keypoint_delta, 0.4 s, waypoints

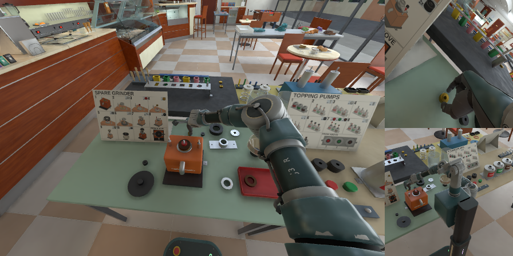R -16 602 550, -1 100 -1, -18 1 98, 16, tips 15 26 124, 16 67 125, 7 45 63, -10 43 56, -22 42 51. Base. Head 6 46. Camera 629, 0 72 69, 100 0 0

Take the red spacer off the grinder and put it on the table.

R500494500501500494498500506t500497500i500505500m499499510r500499507l500499505
